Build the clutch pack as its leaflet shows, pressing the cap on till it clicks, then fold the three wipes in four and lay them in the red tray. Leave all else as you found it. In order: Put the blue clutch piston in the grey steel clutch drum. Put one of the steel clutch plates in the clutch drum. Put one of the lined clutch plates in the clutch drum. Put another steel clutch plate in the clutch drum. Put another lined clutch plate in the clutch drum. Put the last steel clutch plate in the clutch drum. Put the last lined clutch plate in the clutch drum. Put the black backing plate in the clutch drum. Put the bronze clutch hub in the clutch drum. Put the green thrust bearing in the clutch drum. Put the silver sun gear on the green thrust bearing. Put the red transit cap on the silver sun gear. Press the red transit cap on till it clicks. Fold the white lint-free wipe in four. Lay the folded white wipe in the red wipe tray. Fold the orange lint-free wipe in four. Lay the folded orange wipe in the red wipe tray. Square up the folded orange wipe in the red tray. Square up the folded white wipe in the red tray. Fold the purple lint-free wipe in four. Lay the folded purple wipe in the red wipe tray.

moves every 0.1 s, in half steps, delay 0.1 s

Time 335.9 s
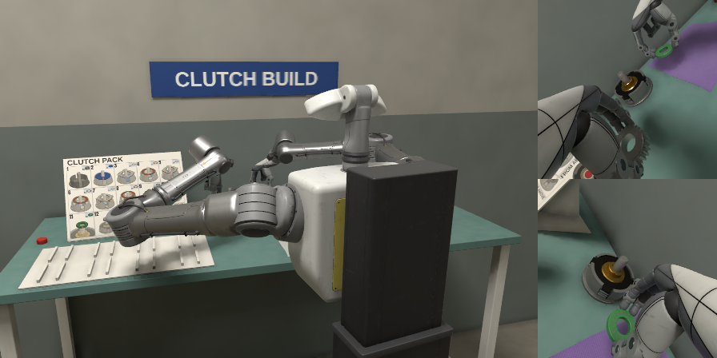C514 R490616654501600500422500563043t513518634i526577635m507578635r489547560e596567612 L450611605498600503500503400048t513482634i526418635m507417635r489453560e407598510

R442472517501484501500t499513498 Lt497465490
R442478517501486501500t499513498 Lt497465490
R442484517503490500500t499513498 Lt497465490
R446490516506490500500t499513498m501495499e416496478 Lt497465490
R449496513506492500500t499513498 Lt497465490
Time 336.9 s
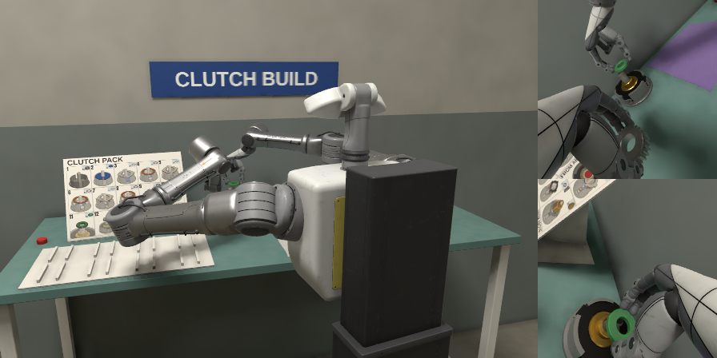C514 R460610664500600503411499545044t513518634i526577635m507578635r489547560e554565600 L450612605498600503500503400048t513482634i526418635m507417635r489453560e407598510

R489506500503498500500t499513498 Lt497465490
R499510499t499513498 Lt497465490
R504510496t499513498 Lt497465490
Rt498513498 Lt497465490
R507500496t498513498 Lt497465490
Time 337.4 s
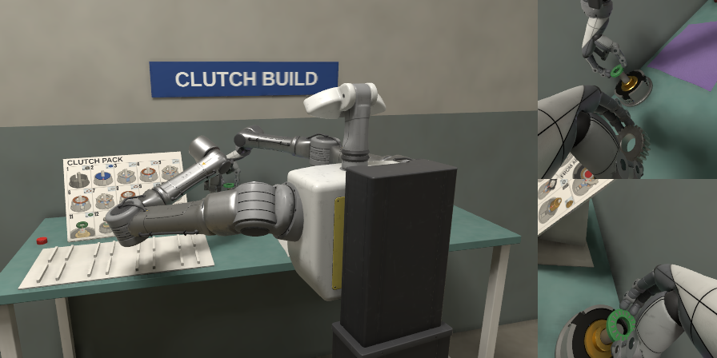C514 R457612665500600504410499544043t513518634i526577635m507578635r489547560e548567597 L450612605498600503499503400048t513482634i526418635m507417635r489453560e407598510

Rt498513498 Lt497465490
Rt498513498 Lt497465490
Rt498513498 Lt497465490
Rt498513498 Lt497465490
Rt498513498 Lt497465490
Rt498513498 Lt497465490
R507498493t498513498 Lt497465490
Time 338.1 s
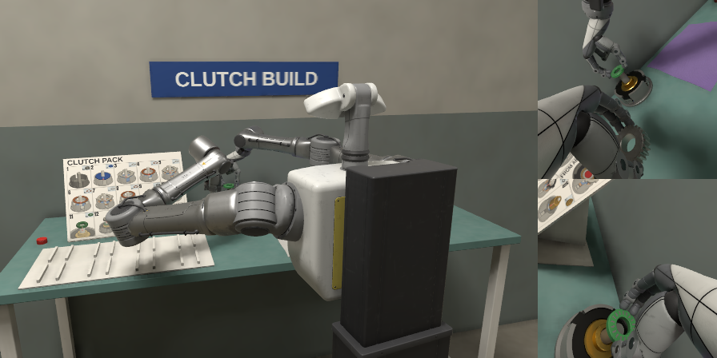C514 R457612665500600504410498544044t513518634i526577635m507578635r489547560e548567597 L450611605499600503499503400048t513482634i526418635m507417635r489453560e407598510

R509500492t498513498 Lt497465490
R510500493t498513498 Lt497465490
Rt498513498 Lt497465490
R506498494t498513498 Lt497465490
Rt498513498 Lt497465490
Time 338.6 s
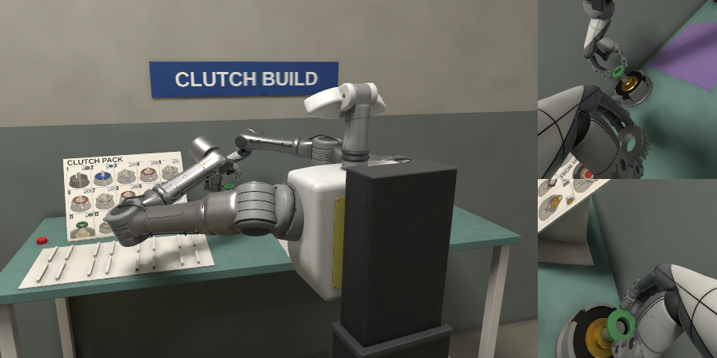C514 R457613665500600504410498544044t513518634i526577635m507578635r489547560e550567598 L450611605499600503499503400048t513482634i526418635m507417635r489453560e407598510

Rt498513498 Lt497465490
Rt498513498 Lt497465490
Rt498513498 Lt497465490
Rt498513498 Lt497465490
R506498494t498513498 Lt497465490
R506500494t498513498 Lt497465490
Rt498513498 Lt497465490
R507502493t498513498 Lt497465490
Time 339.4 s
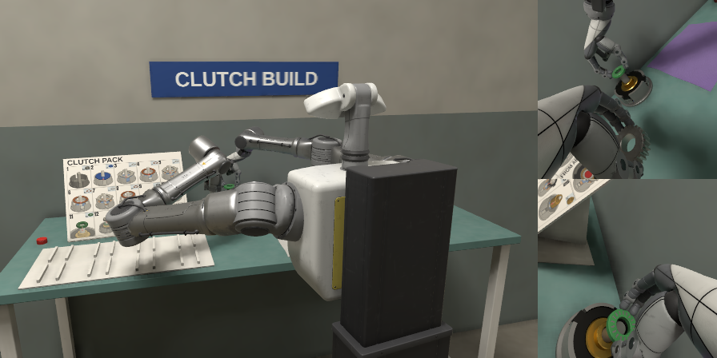C514 R457613665500600504410498544044t513518634i526577635m507578635r489547560e550568597 L450611605499600503499503400048t513482634i526418635m507417635r489453560e407598510

R507504493t498513498 Lt497465490
R507504496t498513498 Lt497465490
R507504496t498513498 Lt497465490
R506508494t498513498 Lt497465490
R506510494t498513498 Lt497465490
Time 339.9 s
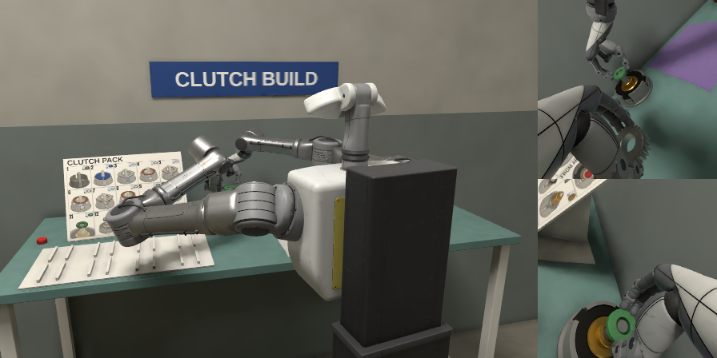C514 R457615665500600504410498544044t513518634i526577635m507578635r489547560e550568598 L450611605499600503499503400048t513482634i526418635m507417635r489453560e407598510

R506512494t498513498 Lt497465490
R506512494t498513498 Lt497465490
R506512494t498513498 Lt497465490
R504512496t498513498 Lt497465490
R506512494t497513498 Lt497465490
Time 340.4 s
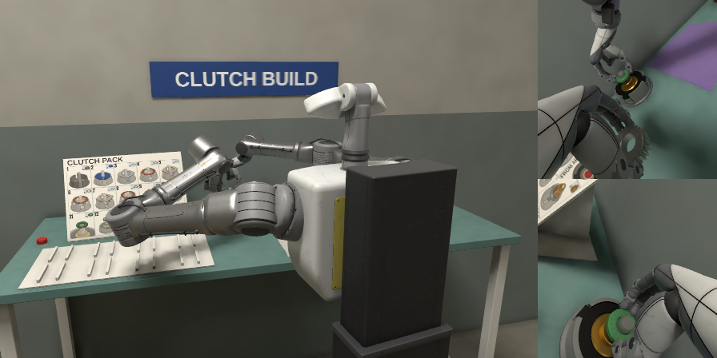C514 R457619665500600504410498544044t513518634i526577635m507578635r489547560e551571598 L450611605499600503499503400048t513482634i526418635m507417635r489453560e407598510

R506512494t497513498 Lt497465490
R507510496t497513498 Lt497465490
R506506494t497513498m500495499 Lt497465490
R506502494t497513498 Lt497465490
R506500494t497513498 Lt497465490
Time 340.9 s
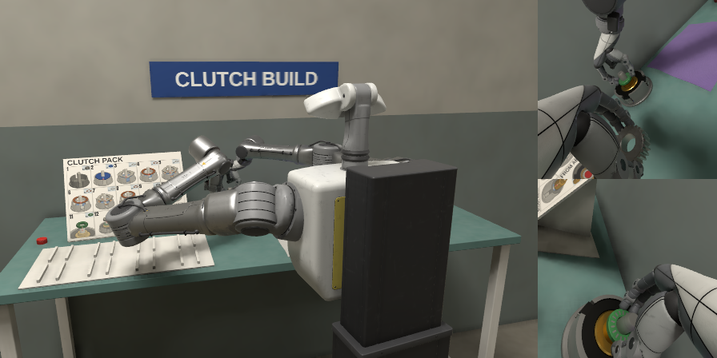C514 R457622665500600504410498544044t513518634i526577635m507578635r489547560e551573598 L450612605499600503499503400048t513482634i526418635m507417635r489453560e407598510

Rt497513498 Lt497465490
Rt497513498 Lt497465490
Rt497513498 Lt497465490
Rt497513498 Lt497465490
Rt497511498i499495499 Lt497465490
Rt499505499i500498499m500498499 Lt497465490
R506498494t500499500i500501500m500501500 Lt497465490
Lt497465490
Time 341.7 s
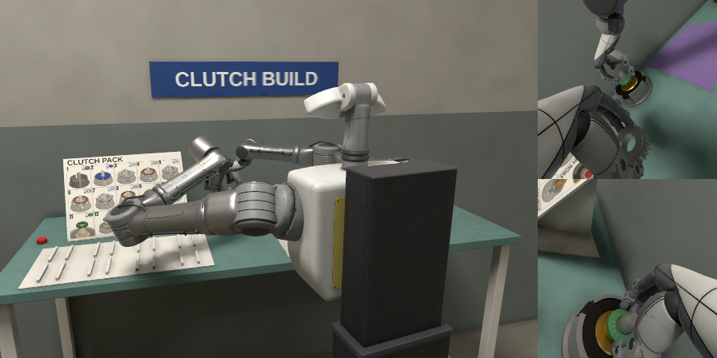C514 R457622665500600504410498544045t513517634i526577635m507579636r489547560e551573599 L450611605499600503499503400048t513482634i526418635m507417635r489453560e407598510

Ri500501500m500501500 Lt497465490
Rt500499500i500501500m500501500 Lt497465490
Rt500498500i500502500m500502500 Lt497465490
Rt499495500i500506500m500506500r500499502 Lt497465490
Rt499493500i500511500m500510500r500498505 Lt497465490
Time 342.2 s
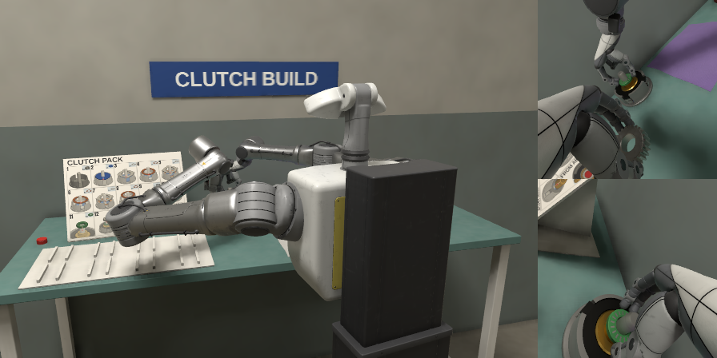C514 R457623665500600504410498544051t513514634i526581635m507582636r489547561e551573599 L450611605499600503499503400048t513482634i526418635m507417635r489453560e407598510

Rt499494500i500511500m500510500r500499506 Lt497465490
Rt500497500r500499506 Lt497465490
Rt500501500r500499505 Lt497465490
Rr500498504 Lt497465490
Rr500499503 Lt497465490
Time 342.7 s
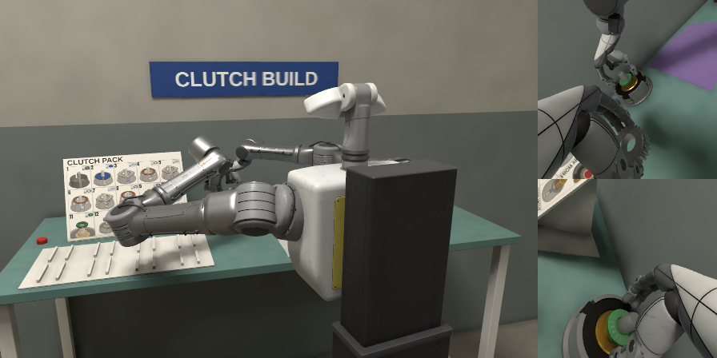C514 R457623665500600504410498544066t512510634i526591635m507592636r489544569e551573599 L450611605499600503499503400048t513482634i526418635m507417635r489453560e407598510

Lt497465490
Lt497465490
Lt497465490
Lt497465490
Lt497465490
Lt497465490
Lt497465490
R504496496 Lt497465490
R504490496 Lt497465490
R506480494 Lt497465490
R507468496 Lt497465490
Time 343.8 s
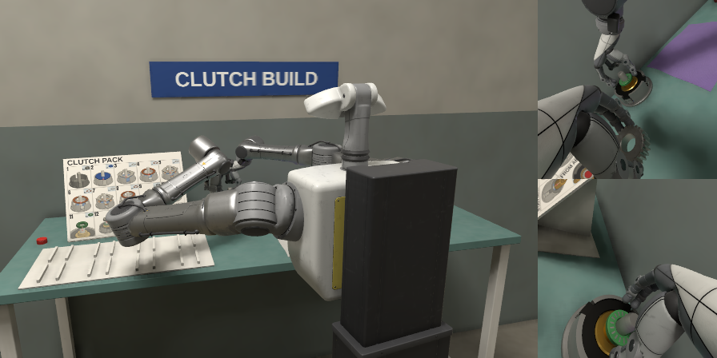C514 R457621665500600504410498544065t512510634i526592635m507592636r489544571e550572598 L450612605499600503499503400048t513482634i526418635m507417635r489453560e407598510

R510456493 Lt497465490
R516442488500502500500e515468507 Lt497465490
R527438482500504500500e542464521 Lt497465490
R547456469499510501500e581472539 Lt497465490
R568478455499514501500 Lt497465490
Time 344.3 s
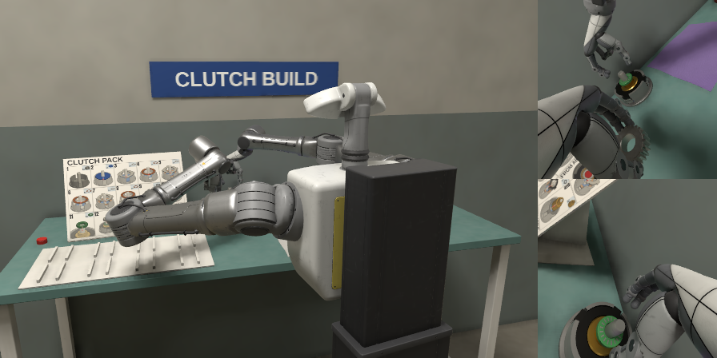C514 R461609662500600504411498546065t512510634i526592635m507592636r489544571e562564604 L450611605499600503499503400048t513482634i526418635m507417635r489453560e407598510

R578490448497514500500 Lt497465490
R579494447496514501500 Lt497465490
R575494448496514501500 Lt497465490
R575494448496516498500 Lt497465490
R575494448496516498500e571490507 Lt497465490
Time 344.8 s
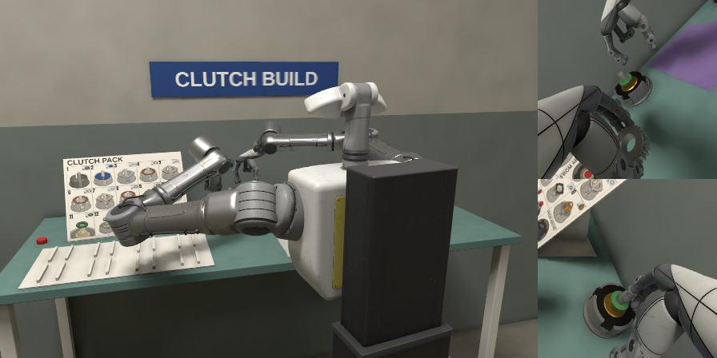C514 R480606649499600504419497558065t512510634i526592635m507592636r489544571e590561611 L450611605499600503499503400048t513482634i526418635m507417635r489453560e407598510

R576494447496514498500e572486503 Lt497465490
R578492448496514498500 L504496502t497465490
R576492449496516498500 L504496507500502500500t497465490
R569492453496514498500 L505496517500506500500t497465490
R562494458496512498500 L507494524501508501500t497465490
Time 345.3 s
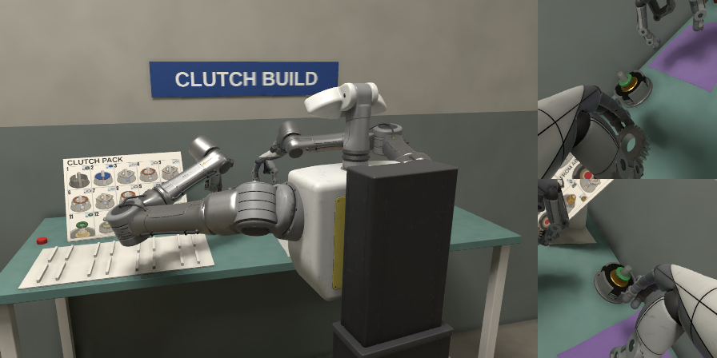C514 R499605636500600502428498569065t512510634i526592635m507592636r489544571e609558611 L450611607499600503498503400048t513482634i526418635m507417635r489453560e407598511

R552496464496510498500 L506492533501508501500t497465490
R542496471497508500500 L508492543501510501500t497465490
R527496482499506499500 L510492551501514501500t497465490
R517498489 L510492557501516501500t497465490m500516495
R507498493 L511492564503518500500t497465490
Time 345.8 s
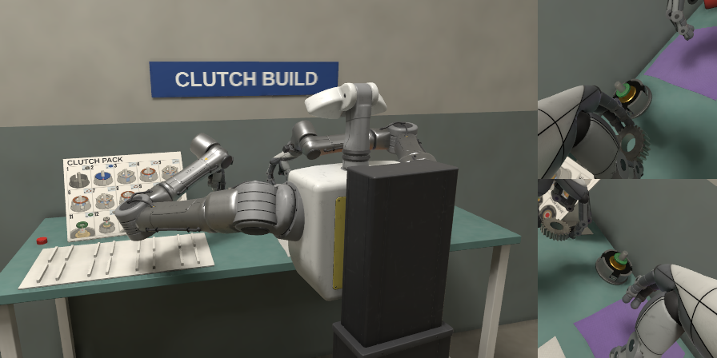C514 R510604628500600501433499575065t512510634i526592635m507592636r489544571e617557610 L452611618498600503488503401048t513482634i526418635m507417635r489453560e412596521

L513490568503518500500t497465490
L513490568503520500500t497465490
L513490568501520501500t497465490
L511490570503518500500t497465490
L511490570503518500500t497465490
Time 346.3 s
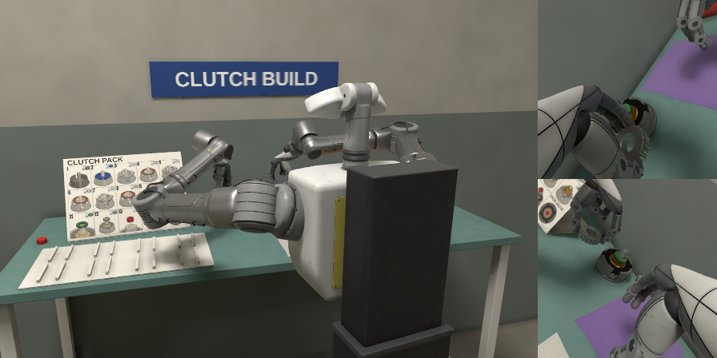C514 R510604628500600500433500575065t512510634i526592635m507592636r489544571e617557610 L455609635499600504472503404048t513482634i526418635m508417635r489453560e419593532

L513490568504518502500t497465490
L513492568504516502500t497465490
L510496565503512500500t497465490
L509498558501508501500t497465490
L506500550t497465490
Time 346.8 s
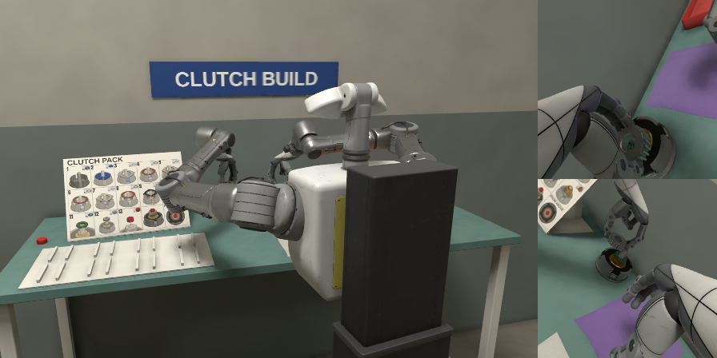C514 R510604628500600500433500575065t512510634i526592635m507592636r489544571e617557610 L458609654500600504458504410048t513482634i526418635m508417635r489453560e432586547

L505502543t497465490
L504508530503500500500t497465490
L502512517t497465490
L500510506t497465490
L500504497t497465490
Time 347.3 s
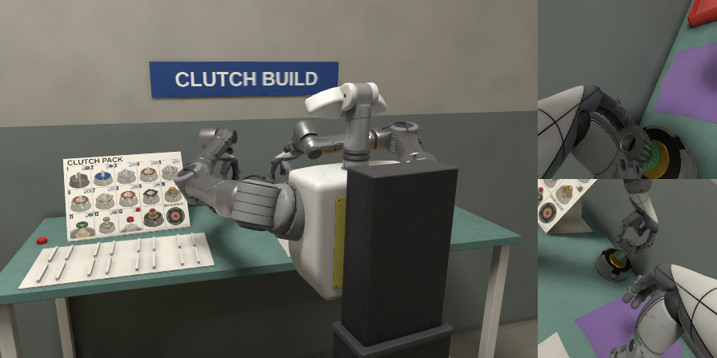C514 R510604628500600500433500575065t512510634i526592635m507592636r489544571e617557610 L459612665500600505456504410048t513482634i526418635m508417635r489453560e443583555

L502500496501500501500t497465490
Lt497465490
Lt497465490
Lt497465490
Lt497465490
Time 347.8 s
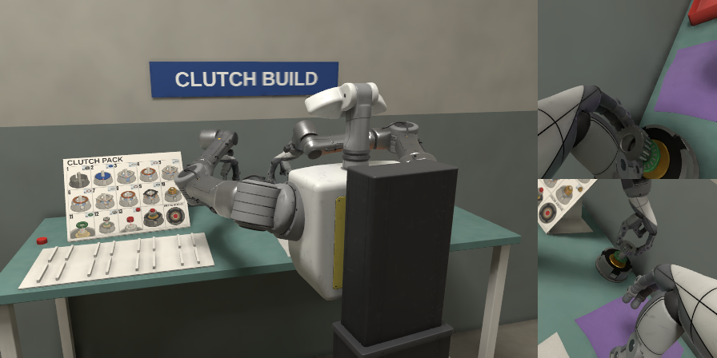C514 R510604628500600500433500575065t512510634i526592635m507592636r489544571e618557610 L459612665499600505456504410048t513482634i526418635m508417635r489453560e443583555

Lt497465490
L500496494t497465490
Lt497465490
L502496496t497465490
Lt497465490
Lt498465490
Lt498465490
Lt498465490
Lt498465490
Lt498465490
L500498497t498465490
L500502497t498465490
L502504496t498465490
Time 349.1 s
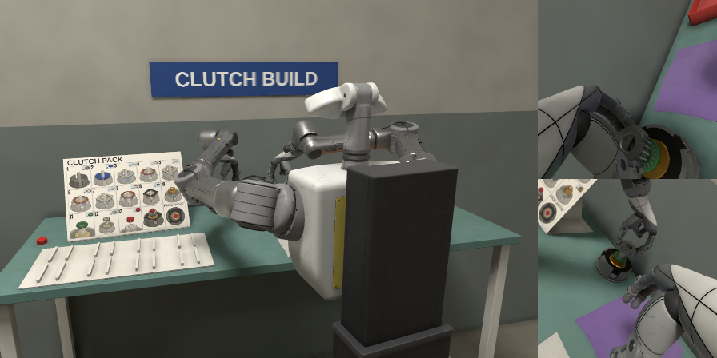C514 R510604628500600500433500575065t512510634i526592635m507592636r489544571e617557610 L459613665499600505456504410048t513482634i526418635m508417635r489453560e443584555

R499498496 L500504494t498465490
L500504494t498465490
L502506496t498465490
L502508496t498465490
L500510497t498465490
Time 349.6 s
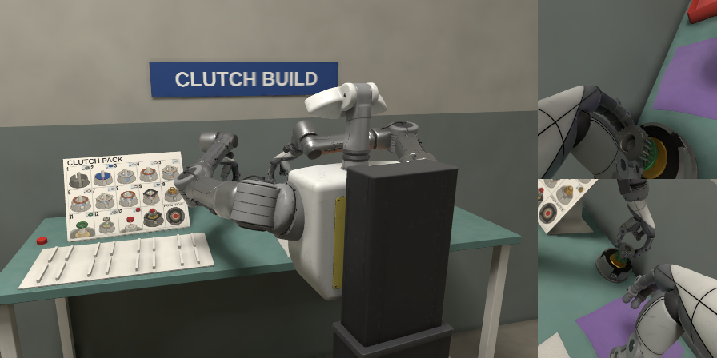C514 R510604628500600500433500575065t512510634i526592635m507592636r489544571e617557610 L459615665499600506456504410048t513482634i526418635m508417635r489453560e443585555

L502512496t498465490
L502512496t498465490
L502512496t498465490
L502510496t498465490
L502506496t498465490
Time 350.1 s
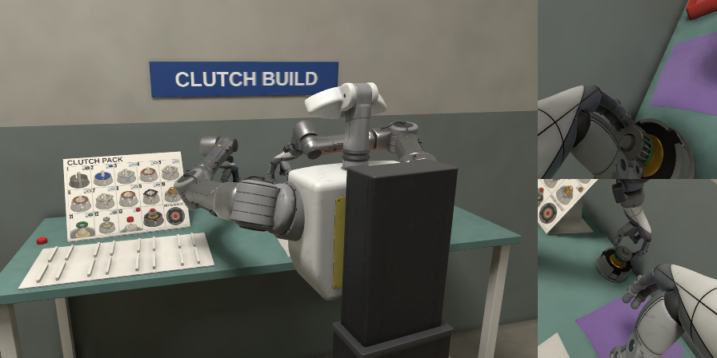C514 R510604628500600500433500575065t512510634i526592635m507592636r489544571e617557610 L459619665499600505456504410048t513482634i526418635m508417635r489453560e443588554

L502502496t498465490
L502500496t498465490
L502500496t498465490
Lt498465490
Lt498465490
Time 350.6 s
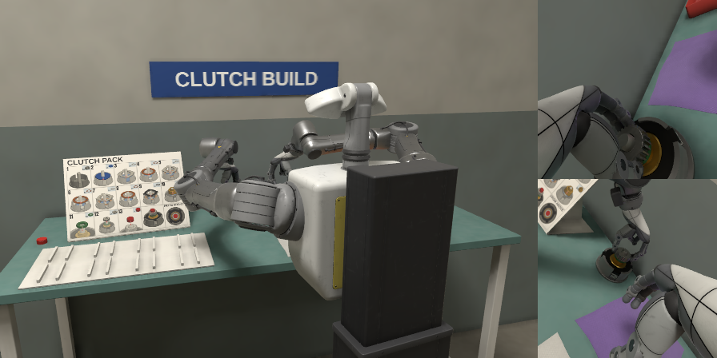C514 R510604628500600500433500575065t512510634i526592635m507592636r489544571e617557610 L459620665499600505456504410048t513482634i526418635m508417635r489453560e443588554

Lt498465490
Lt498467491
L502498496t499484497i499508499m500508498
L502500496t500501500i500499500m500500501
Lm500499500
Li500499500
Lt500499500m500500499
Lt500501500i500499500m500499500
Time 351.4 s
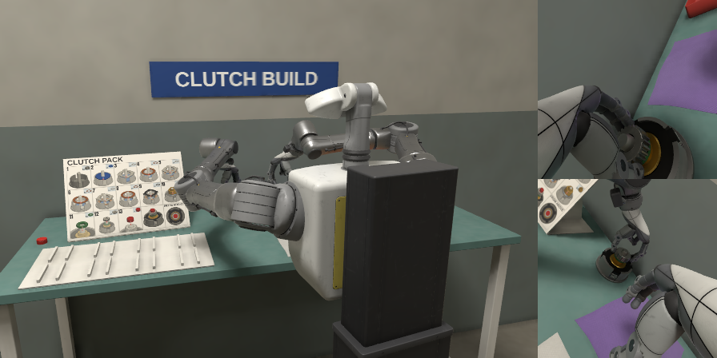C514 R510604628500600500433500575065t512510634i526592635m507592636r489544571e617557610 L459621665499600505456504410053t513484634i527416636m508415635r489453560e443588554

Lt499505500i500495500m500495500r500501501
Lt499508500i499491500m500491500r500502505
Lt499508500i499491500m499490500r500503507
Lt499504500m499495500r500502507
Lt500501500i500498500m499499500r500501506
Lm500501500
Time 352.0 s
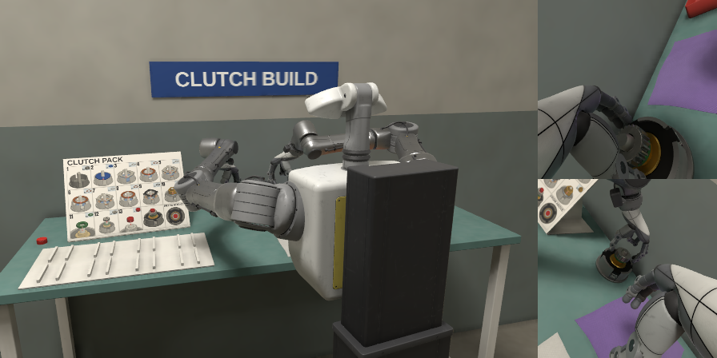C514 R510604628500600500433500575065t512510634i526592635m507592636r489544571e617557610 L459621665499600505456504410071t511493634i526406636m507405635r489456568e443588554

Lt500499500
Lr500500501
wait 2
L500490497t500498500i500502500m500502500
L500480497t501495500i500504500m500505500
L502464496i500504500m500505500
L500452492t501495500i500505500m500505500
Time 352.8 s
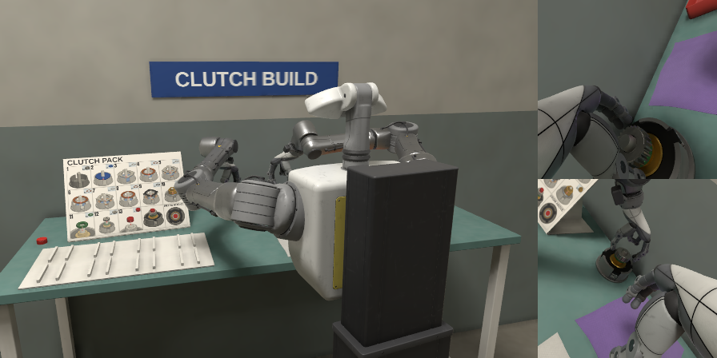C514 R510604628500600500433500575065t512510634i526592635m507592636r489544571e617557610 L459618665499600506456505410064t512489634i526409636m507409636r489456571e443586554

L495452466500498500500t501496500i500505500m500505500
L489462439499496499500t501496500i500505500e446500463
L482478420496496498500t500490500i500505500m500505499r500500499
L481492413496496498500t500500501i500501500m500501500r500501500
L482500409496496498500t500501500r500500501
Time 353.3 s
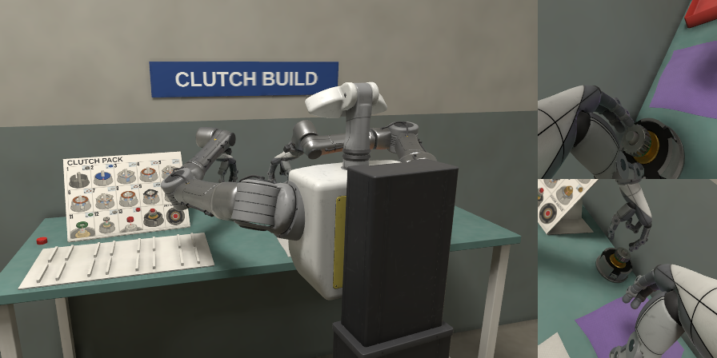C514 R510604628500600500433500575065t512510634i526592635m507592636r489544571e617557610 L457609654499600505458504409051t513482634i526415636m507415635r489456571e432586547

R501498499 L482500409496496498500i500499500r500500501
L482498409496496498500
L481498410496496498500
L475498410496494498500
L471500412494492497500
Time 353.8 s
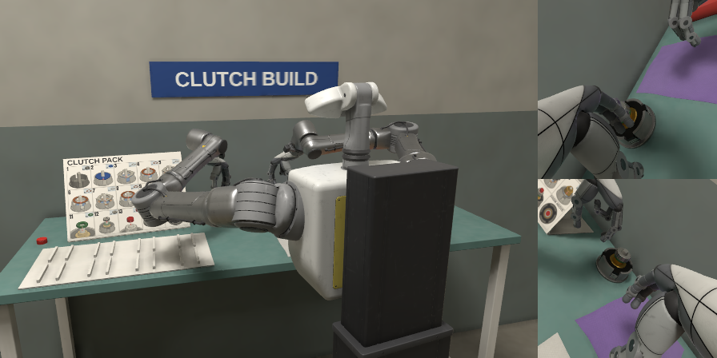C514 R510604628500600500433500575065t512510634i526592635m507592636r489544571e617557610 L451609631499600504462503408052t513483634i526415636m507415636r489457572e416592529

L465500414494490497500
L459500420496488498500
L452502424497484500500
L447502427497482500500
L441502432496482498500
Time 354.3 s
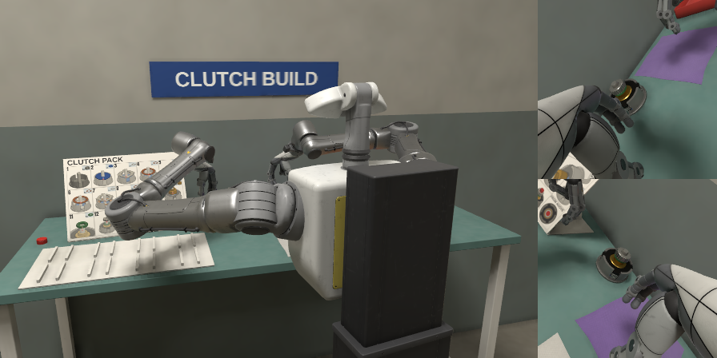C514 R510604628500600500433500575065t512510634i526592635m507592636r489544571e617557610 L441609610499600502472502404052t513483634i526415636m507415636r489457572e405594509

L435502438496480498500
L432502443497478500500
L431500445499478501500
L429502446500476500500
L429502446500476500500
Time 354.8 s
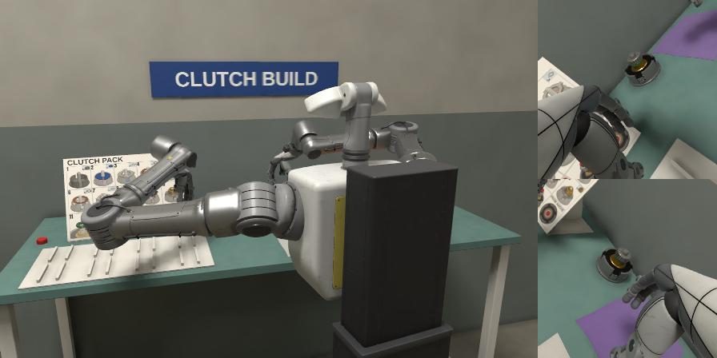C514 R510604628500600500433500575065t512510634i526592635m507592636r489544571e617557610 L421610592500600500493500400052t513483634i526415636m507415636r489457572e398590484

L430502447499478501500
L429500449499478501500e494476442
L426502452499476501500e497478445
L425502456500476500500e498478452
Re499498499 L422502461500476500500e502482462
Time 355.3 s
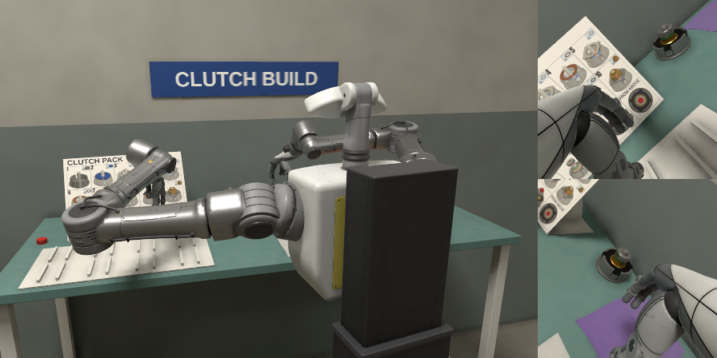C514 R510604628500600500433500575065t512510634i526592635m507592636r489544571e617557610 L401611579500600500515500401052t513483634i526415636m507415636r489457572e397584467

L420502466499476501500
L420502468499476501500
R504502499 L419506473499476501500
L416504478500476503500
L417504485501478501500
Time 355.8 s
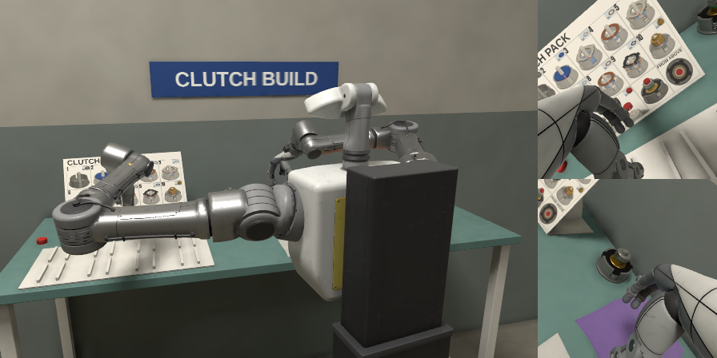C514 R510604628500600500433500575065t512510634i526592635m507592636r489544571e617556610 L379613571500600500536500407052t513483634i526415636m507415636r489457572e397581461

L415504490500478500500
L415506492499478501500
L415506498500478503500
L415506501500478503500
L415504501500476503500
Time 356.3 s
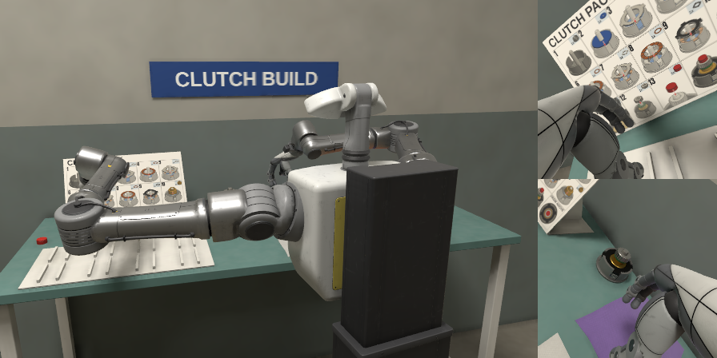C514 R510604628500600500433500575065t512510634i526592635m507592636r489544571e617556610 L355615569501600500554499416052t513483634i526415636m507415636r489457572e397584467

L416504502500478503500
L415506501500478503500
L416506502500478503500
L415508504500478503500
L419510508501480504500
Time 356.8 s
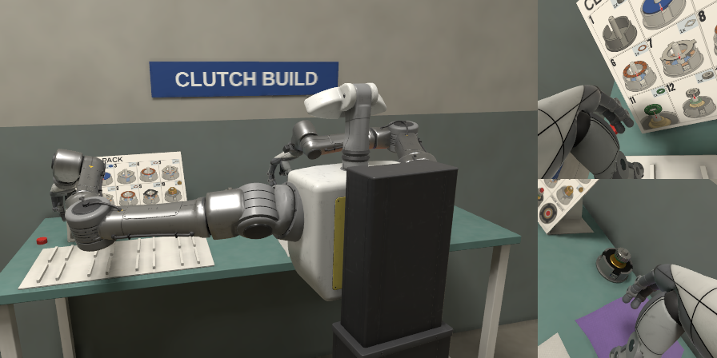C514 R510604628500600500433500575065t512510634i526592635m507592636r489544571e617556610 L331617569502600500570499429052t513483634i526415636m507415636r489457572e397586482

L437516516501486504500
L460522519
L478518518498498504500
L491510511
L500502506
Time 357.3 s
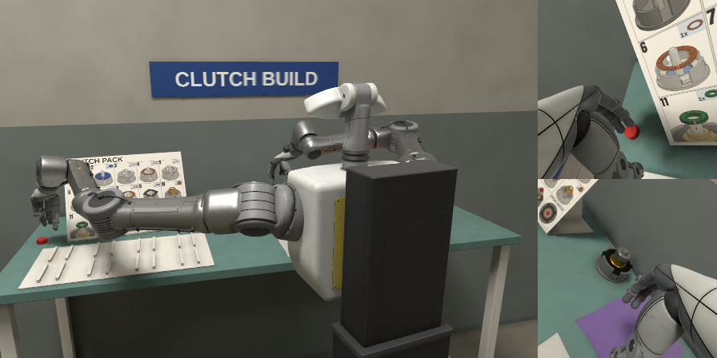C514 R510604628500600500433500575065t512510634i526592635m507592636r489544571e618556610 L318622573501600500576499435052t513483634i526415636m507415636r489457572e400586496

hold
hold
hold
hold
hold
L506496500
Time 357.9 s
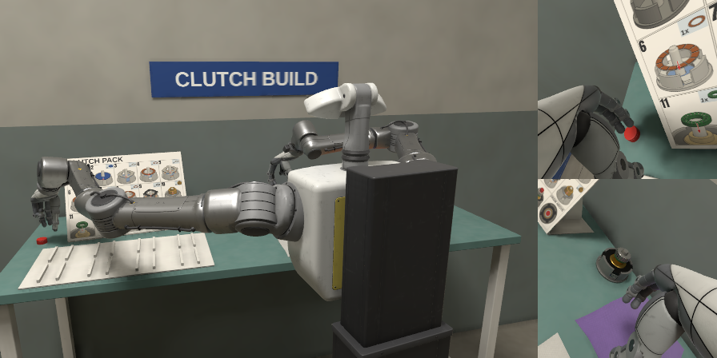C514 R510604628500600500433500575065t512510634i526592635m507592636r489544571e618556610 L317623574500600499576500435052t513483634i526415636m507415636r489457572e400586497

L507496502
hold
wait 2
R504498499
R509498497 B502502500
R513498493 B504504500
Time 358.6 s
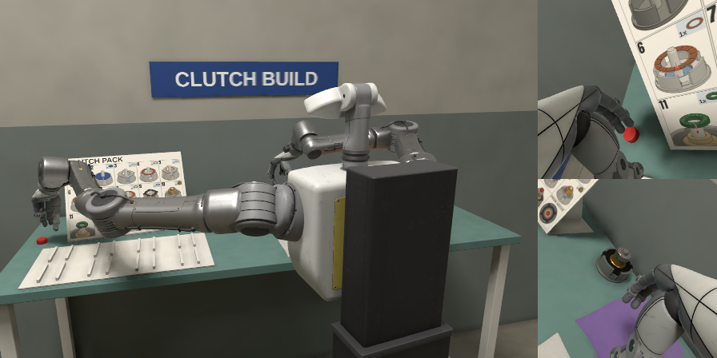C514 R510604628500600500433500575065t512510634i526592635m507592636r489544571e618556610 L318623574500600499576500435052t513483634i526415636m507415636r489457572e400586497

R517498492 B506506500
R520500492 B507507500
R526498489 B509508500
R529498487 L504496499 B510509500
R529498487 B510510500
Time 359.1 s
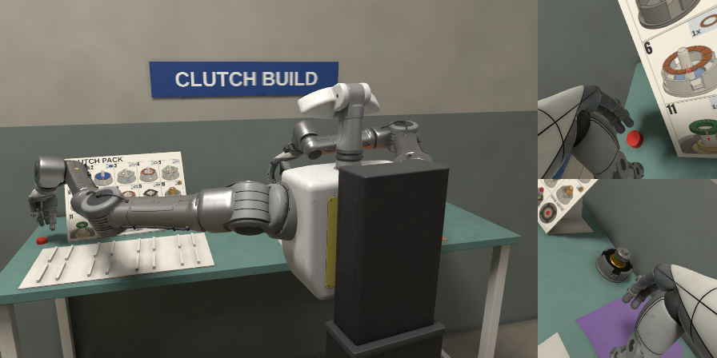C514 R510604628500600501433500575065t512510634i526592635m507592636r489544571e618556611 L313623576500600500576500435052t513483634i526415636m507415636r489457572e395586500

R527498488 B510510500
R527498488 B510510501
R526498489 B509509501
R521498491 B507507500
R517498492 B506505500
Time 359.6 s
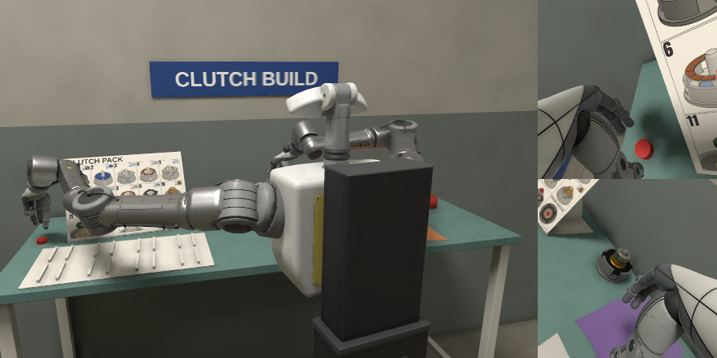C514 R510604628500600501433500574065t512510634i526592635m507592636r489544571e618556612 L307623579500600499576500435052t513483634i526415636m507415636r489457572e389586502

R513498496 B503503500
hold
hold
R503498497
hold
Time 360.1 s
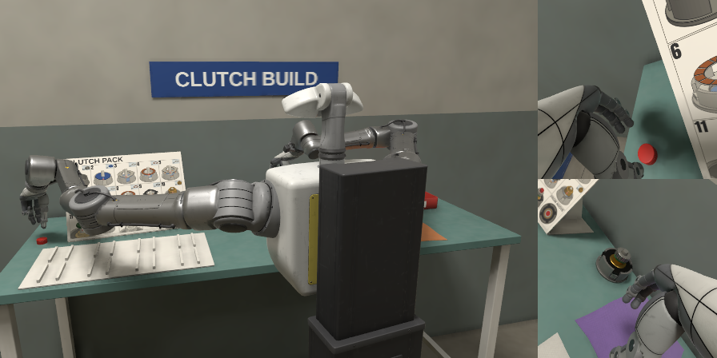C514 R510604628500600500433500574065t512510634i526592635m507592636r489544571e618555612 L305623579500600500576500435052t513483634i526415636m507415636r489457572e387586503

hold
hold
hold
L504498499t500499500i500501500m500501500
L504502499t500498500
L504508499t501488499i499506500m500506499r500500498
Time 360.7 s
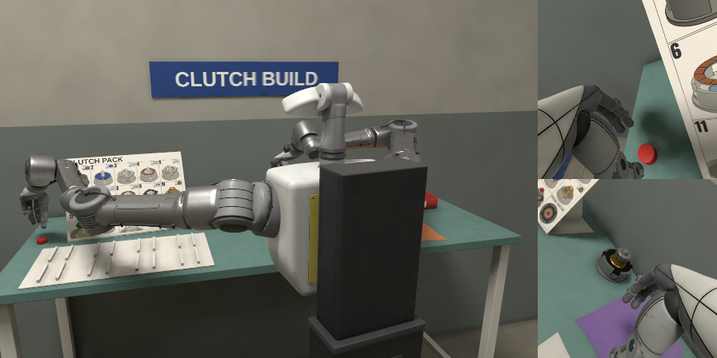C514 R510604628500600500433500574065t512510634i526592635m507592636r489544571e618555612 L305623580500600500576500435052t513483634i526415636m507415636r489457572e388586503

L501514499t500499500i500502500m500502500r500500499
L501520499501500501500t500493499i500504499m500504499
L503522500t499504501i500499500m500499501r500500501
L503526500501500501500i500499500m500499500
L501528499t499504500
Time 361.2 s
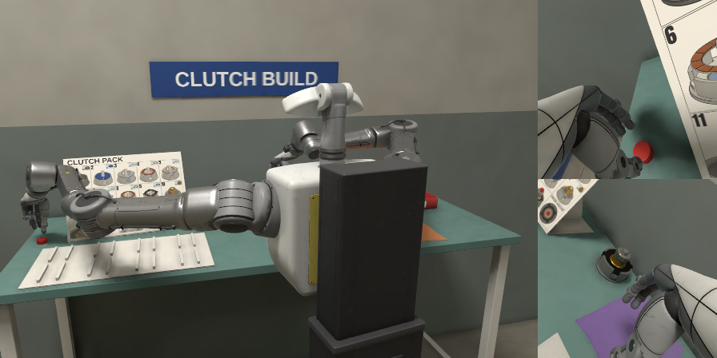C514 R510604628500600500433500574065t512510634i526592635m507592636r489544571e618556612 L305628580500600500576500435040t514476634i525420635m507420635r489457571e388589503

L501530499501500501500
L503528500
L504522499
L504514499
L503508497
